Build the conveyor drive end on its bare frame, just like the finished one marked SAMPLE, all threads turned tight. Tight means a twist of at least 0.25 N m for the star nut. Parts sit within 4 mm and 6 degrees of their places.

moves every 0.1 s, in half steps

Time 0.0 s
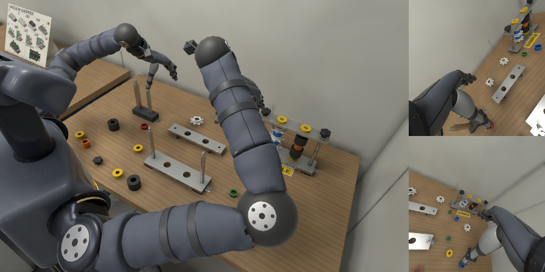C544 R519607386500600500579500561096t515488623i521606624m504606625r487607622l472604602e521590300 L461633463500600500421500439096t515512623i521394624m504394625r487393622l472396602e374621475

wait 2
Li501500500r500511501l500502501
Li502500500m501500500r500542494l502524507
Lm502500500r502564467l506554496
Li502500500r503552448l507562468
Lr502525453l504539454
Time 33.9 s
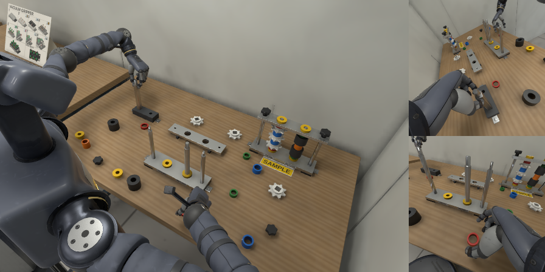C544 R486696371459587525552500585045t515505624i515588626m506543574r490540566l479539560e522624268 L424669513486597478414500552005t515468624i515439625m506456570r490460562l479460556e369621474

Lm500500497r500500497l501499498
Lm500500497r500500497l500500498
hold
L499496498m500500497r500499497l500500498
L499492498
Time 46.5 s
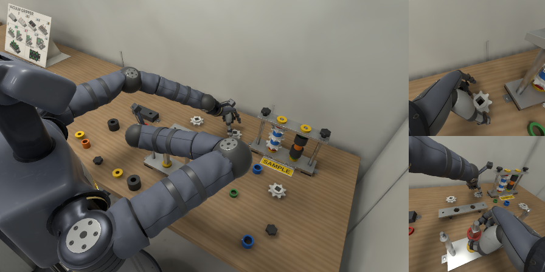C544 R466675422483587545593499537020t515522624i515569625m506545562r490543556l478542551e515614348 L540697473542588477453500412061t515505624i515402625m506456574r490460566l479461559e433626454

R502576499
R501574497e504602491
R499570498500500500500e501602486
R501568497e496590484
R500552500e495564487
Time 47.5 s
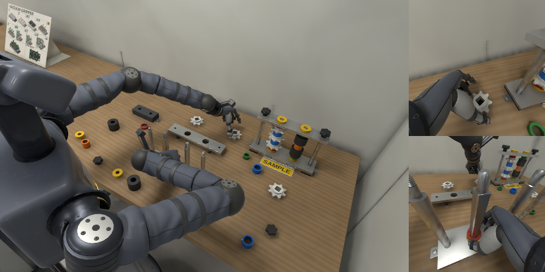C544 R466700422483587545593499536020t515522624i515569625m506545562r490543556l478542551e515646344 L540697473542588477453500412061t515505624i515402625m506456574r490460566l479461559e433626454

L500532500t500488500i500512500
L502540499499500498500e503540496
L502538499t500489500i500511500
L498528501t500489500i500511500
L499514498t500489500i500510500
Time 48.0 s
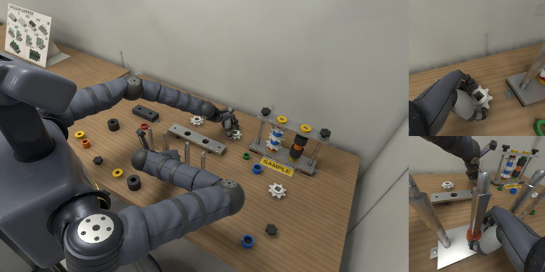C544 R466700422483587545593500536020t515522624i515569625m506545562r490543556l478542551e515646344 L540706473543587477453500412038t515490625i515418626m506456574r490460566l479461559e434634452

Lt500496500i500504500m500500499
Lt501490499i501511499m500500497r500500498l500499498
L500502500t501482497i502519497r500500497l501500497
Lt501480497i502520496m500500497
Lt501477496i502523495m500500497r500500497l501500497
Lm500500497r500500497
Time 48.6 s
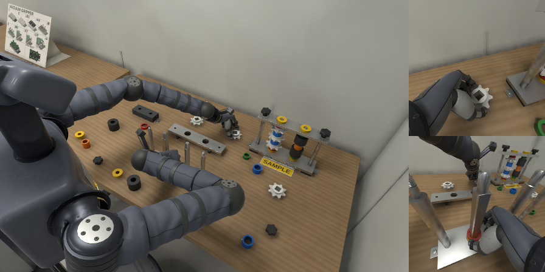C544 R466700422483587545593500536020t515522624i515569625m506545562r490543556l478542551e515646344 L540707473543587477453500412032t515486624i515422625m506456570r490460562l479461556e434634452

Lm500500497l500500498
Lm500500497r500500497l500500498
hold
Lm500500497r500499497l500499498
Rt500508499i501494499 L500496500
Rt500503500i500498500 L503472501500502500500m500500497
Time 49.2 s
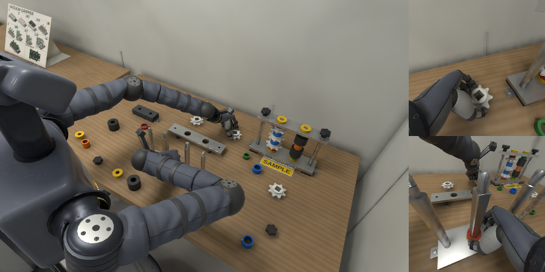C544 R466700422483587545593500536020t515522624i515569625m506545562r490543556l478542551e515646344 L540706473543587477453500412032t515486624i515422625m506456565r490459557l479460552e434634452

Rt500499500i500501500 L506442503500506500500m500499498r499499499l500499499
R500498500t500498500i500502500 L508414507500512500500
R500496500t500497500i500503500 L510398506500518500500
R501478497t500496500i500504500e499498498 L507390505500522500500r500499499l500499499e486456512
R502456495t500488500i500513500m500499505r500500503l501498502e508478498 L503392501500526500500e484458513
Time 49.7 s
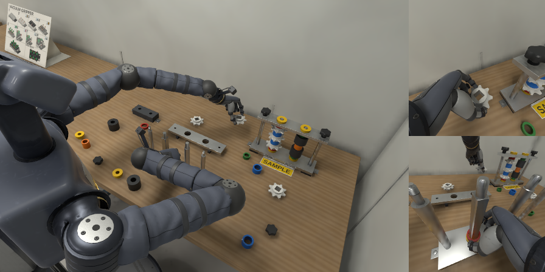C544 R466697421483587545593500536027t515517624i515574625m506545562r490543556l478542551e516646344 L542681475539587471441500420033t515486624i515422625m506455563r490458556l478459551e431625456

R502432487t500490500i500512500m500498507r500499504l500499503e514456497 L493396495500530500500
R503410480m500499508r500498507l501498506e515446494 L483404486500534500500
R501398477i500504500m500500506r500499504l500499504e516446489 L472418483500536500500
R502398476m500500505r500501503e516446487 L465434478500538500500
R504398475r500500502l500500502e515442485 L459452472500538500500
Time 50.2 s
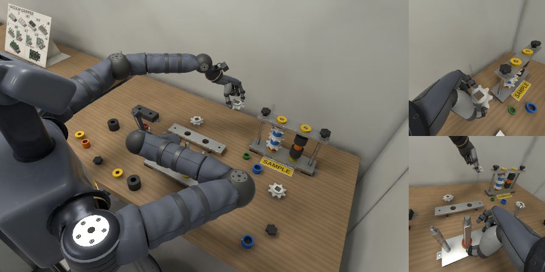C544 R467672416483587546593500536041t515508624i515585625m506544573r490542563l478539557e519632342 L535659470528587460418500443033t515486624i515422625m506455563r490458556l478458551e423618461

R508398473 L456466470499538498500
R520404466500494500500r500500502 L449476466499538498500
R536416457500490500500r500500502l501500502e532454425 L446486464500538500500
R558442447500484500500e538472387 L446490461500538500500
R577468441500478500500r500499501 L445492460500538500500
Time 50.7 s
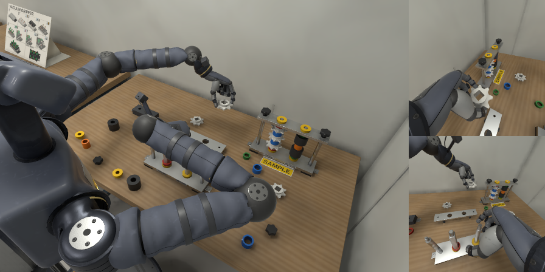C544 R477650404479587544589499545041t515508624i515585625m506543574r490541566l479539559e526620326 L521654460513587453403501475033t515486624i515422625m506455563r490458556l478458551e413619467

R587490438500476500500 L444494460498538501500
R588500437500474500500 L444494460498538501500
R588500437498470501500 L442494461498536501500e476504511
R587494438498468501500 L442494461500536500500
R584488437500468500500 L444494460500538500500
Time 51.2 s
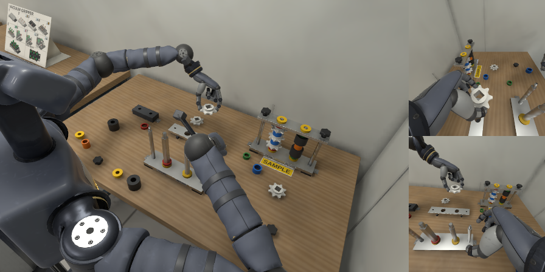C544 R500649387467587536574501567041t515508624i515585625m506543574r490540566l479539560e527625283 L505652449497587451400501509033t515486624i515422625m506455563r490458556l478458551e404621470

R580484437502468499500 L444496460499538503500
R567482449502472499500 L444496460499538503500
R549486461499478498500 L443494459498538501500
R525492479499488498500 L442494461500536500500e484500504
Re495492491 L442494461500536500500e486496503
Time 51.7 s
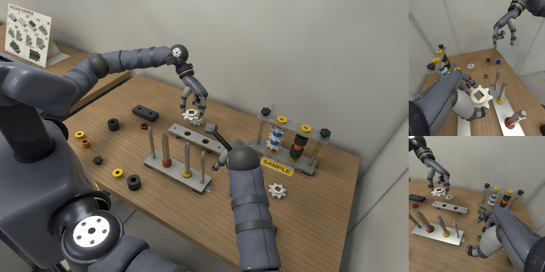C544 R514646377461587530560500580041t515508624i515585625m506543574r490540566l479539560e520627265 L489651438480587456410501543033t515486624i515422625m506455563r490458556l478458551e400623472

L444492460498538501500e492500502
L444492460498538501500e492504502
R500502500 L443494459498536501500e492504502
L444494458500536500500e498500501
L446498461501538502500e500504500
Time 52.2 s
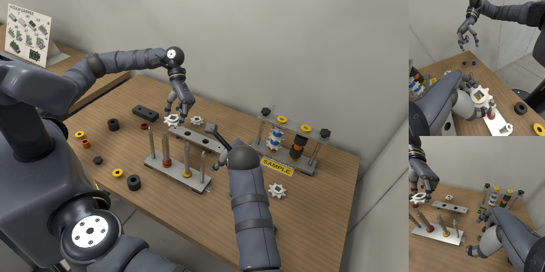C544 R514646377461587529560500580041t515508624i515585625m506543574r490540566l479539560e520625265 L473649427466587465430501571033t515486624i515422625m506455563r490458556l478458551e397624472

L454504466499536503500e502504499
L468514476498530501500
L483522486500522500500
L495516496500512500500
hold
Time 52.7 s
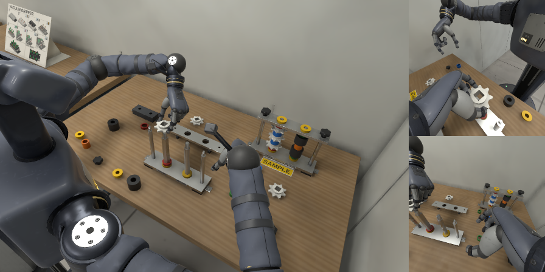C544 R514646377461587529560500580041t515508624i515585625m506543574r490540566l479539560e520625265 L466653423459587473446501584033t515486624i515422625m506455563r490458556l478458551e399626472

hold
hold
L497516499500498500500t500477496r500499500
L496534497500496500500
L498544497
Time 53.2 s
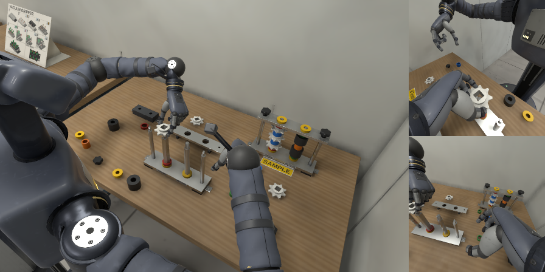C544 R514646377461587529560500580041t515508624i515585625m506543574r490540566l479539560e520625265 L466657423459587472445501583033t514486624i515422625m506455563r490457556l478458551e398628472

L499542498
L500534500
L500530500
L500538500500498500500
L500552500500496500500e496516500
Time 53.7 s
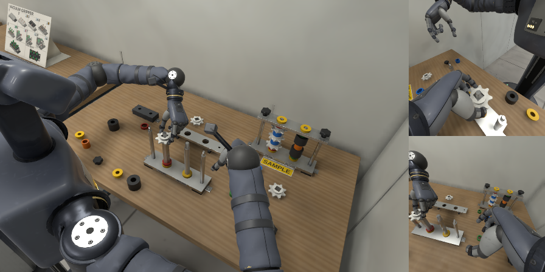C544 R514646377462587529560500580041t515508624i515585625m506543574r490540566l479539560e520625265 L466668423460587472444501583033t514486624i515422625m506455563r490457556l478458551e397633472

L500564500500496500500
L500568500502496499500
L500570500502496499500
L499570498500496500500
L499566498500496500500t503477496
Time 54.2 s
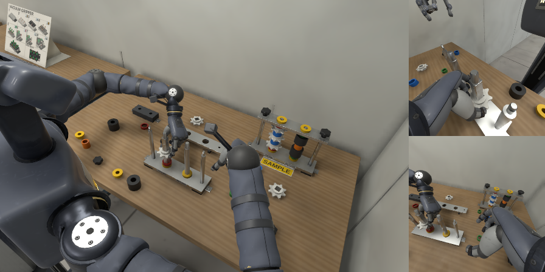C544 R514645377462587529560500580041t515508624i515585625m506543574r490540566l479539560e520625265 L466687422460587470441500581033t513486624i515422625m506455563r490457556l478458551e396640471

L502560499500496500500e498520497
L502546499
L500530500
L500514500
hold
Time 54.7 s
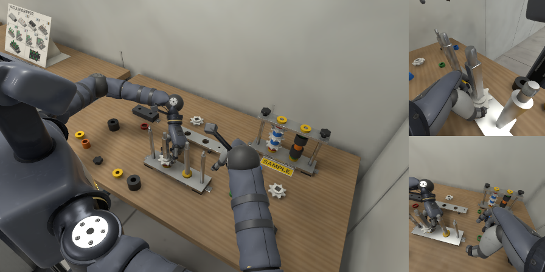C544 R514645377461587529560500580041t515508624i515585625m506543574r490540566l479539560e520625265 L466696422461587470440500580033t515486624i515422625m506455563r490457556l478458551e396644471

hold
L499500498t501483497i501517497
Lt500494500i500506500
L500500500t500501500i500499500
Lt500502500i501498500
Lt500503500i500497500
Lt500504500i500496500
Lt500511500i500488500m500501505r500502503l500502504
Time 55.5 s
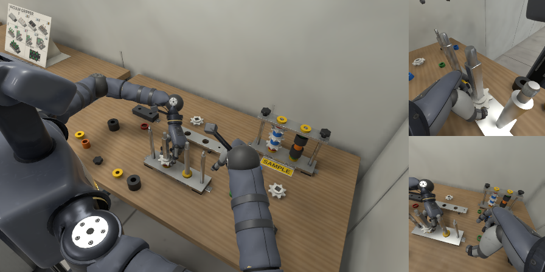C544 R514646377461587529560500580041t515508624i515585625m506543574r490540566l479539560e520625265 L466696422461587470440500580040t514491625i515417625m506455563r490457556l478458551e396644471

Li500488500m500502507r500503504l500501503
Li500492500m500502508r500502507l501502506
Lm500500506
Lm500499504r500500504l500500503
Lr500500502l500500502
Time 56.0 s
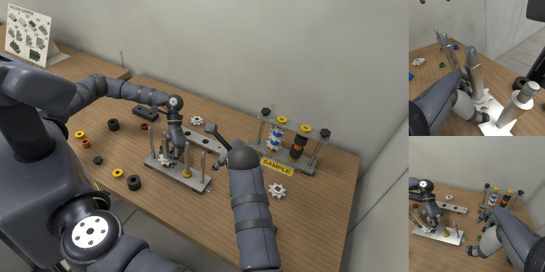C544 R514646377461587529560500580041t515508624i515585625m506543574r490540566l479539560e520625265 L466696422461587470440500580054t515500624i515407625m506457573r490460564l478460557e396644471

L500496500t500499500r500500502l500500502
L500482500m500500501r500500502
L501466502500498500500
L509446509500494500500
L519430517500490500500
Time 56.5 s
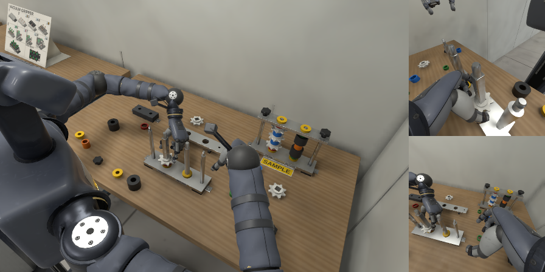C544 R514645377461587529560500580041t515508624i515585625m506543574r490540566l479539560e520625265 L468687424462587469437500578053t514500624i515407625m506456574r490460566l478461559e396642471

L523420524500486500500e501460506
L525414528500484500500e501456506
L518412531500482500500e492458507
L505414534500478500500e477462508
L481418536500472500500
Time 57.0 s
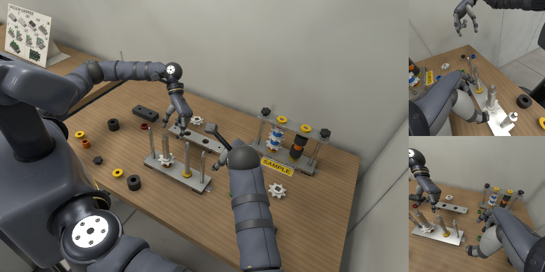C544 R514646377461587529560500580041t515508624i515585625m506543574r490540566l479539560e520625265 L472664432468587463424500566053t514500624i515407625m506456574r490460566l478461559e394631473

L456426536500470500500
L442432535500468500500
L440438531500470500500
L448450522500476500500
L463464516498482501500
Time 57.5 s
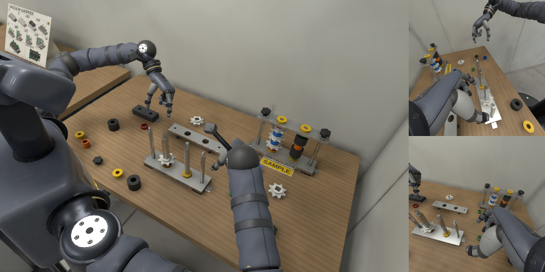C544 R513645377461587529560500580041t515508624i515585625m506543574r490540566l479539560e520625265 L458647439479587456410501543053t514500624i515407625m506456574r490460566l478461559e372625475

L482480508498490501500
hold
L500500500
hold
B500500501
B500500511
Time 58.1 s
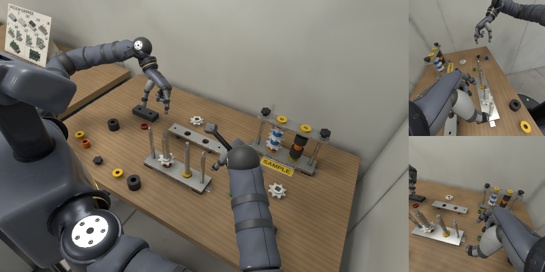C544 R514646377461587529560500580041t515508624i515585625m506543574r490540566l479539560e520625265 L456646440480587455409501541053t514500624i515407625m506456574r490460566l478461559e368624474

B500500528
R499500503 L497500504 B500500546
R496500505 B500500555
R496498505500498500500 B500500555
B500500545
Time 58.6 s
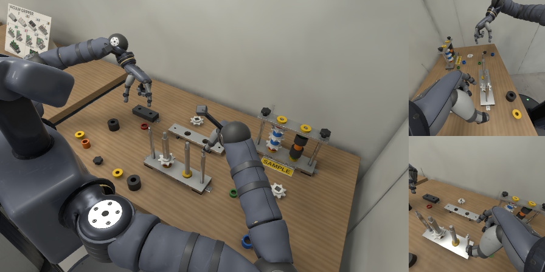C544 R504645397457587522544500590041t515508624i515585625m506543574r490540566l479539560e530625285 L437646449489587452403501524053t514500624i515407625m506456574r490460566l478461559e346624468

R503500496 B500500528
hold
R504500495500502500500 L505500497
hold
R500500500
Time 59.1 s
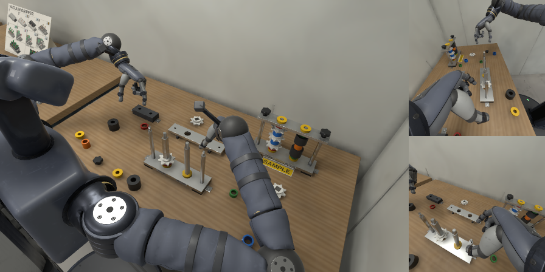C544 R503645400456587521542500591041t515508624i515585625m506543574r490540566l479539560e532625292 L434646450490587452402501521053t514500624i515407625m506456574r490460566l478461559e340624465

hold
hold
hold
R516524496500490500500 L486518512
R530550492500480500500 L470536528500502500500
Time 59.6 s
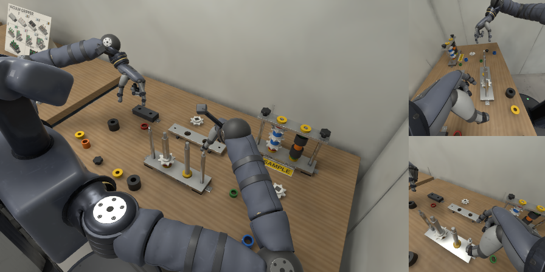C544 R505649399455588518538500593041t515508624i515585625m506543574r490540566l479539560e532626291 L432649452490587452402500521053t514500624i515407625m506456574r490460566l478461559e339625465

R542572488500474500500 L456554540500504500500
R550584486500470500500 L448564547
R554590486500466500500 L446568551500504500500
R554590486500464500500 L446568551
R552590487500464500500 L446570551501504502500
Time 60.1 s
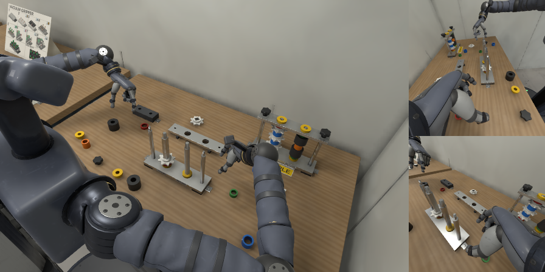C544 R518672395451587504508500600041t515508624i515585625m506543574r490540566l479539560e531634290 L418666464489587452403501524053t514500624i515407625m506456574r490460566l478461559e331630461

R552590487501464497500 L444570552
R552590487501466497500e504530537 L444568552e485506494
R550586486499466498500 L446568551502502499500
R542572488499472498500 L448566550502504499500
R529554491502480499500 L448566547501504502500
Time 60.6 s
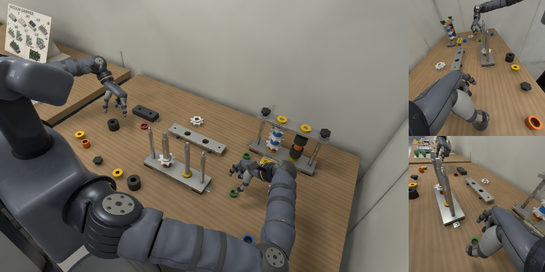C544 R531694392452587490480500598041t515508624i515585625m506543574r490540566l479539560e532643300 L403685478487587453404501527053t514500624i515407625m506456574r490460566l478461559e328633459

R516528496502488499500 L455554539
R505508497 L467538527
L483520514
hold
hold
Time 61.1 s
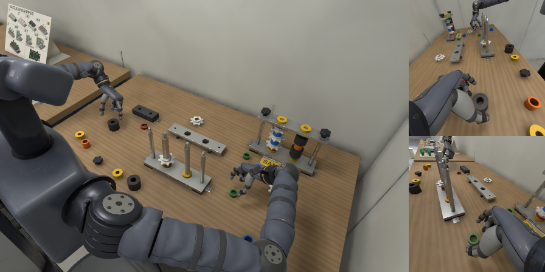C544 R532696391453587489476500597041t515508624i515585625m506543574r490540566l479539560e532644302 L397692483487587453404500527053t514500624i515407625m506456574r490460566l478461559e329636459

hold
hold
hold
L501498502
hold
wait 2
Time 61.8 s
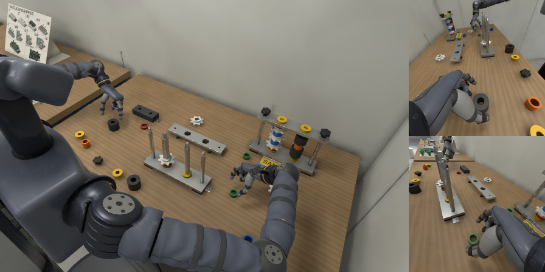C544 R532696391453587489476500597041t515508624i515585625m506543574r490540566l479539560e532644302 L397692484487587453404500527053t514500624i515407625m506456574r490460566l478461559e329636459

R500520500t500509500i500492500
R501538502t500512500i500488500
R501548502497500499500t500512500i500488500
R502544499t500510500i500488500
R500532500t500508500i500489500
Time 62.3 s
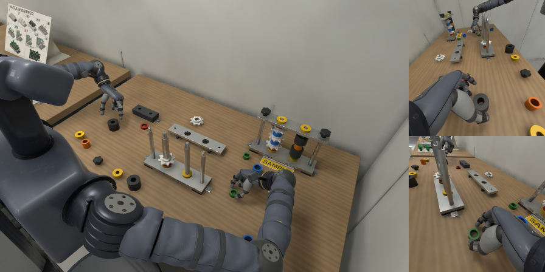C544 R532706391453587488476501597020t515522624i515570626m506543574r490540566l479539560e532648304 L397692484487587453404500527053t514500624i515407625m506456574r490460566l478461559e329636459

R500516500t500508500i500494500
R500506500t500502500i500496500
Ri500495498
Rt500505498i501490497m500500498r500500498l500500498
Rt501509498i502489497m500500497r500500497
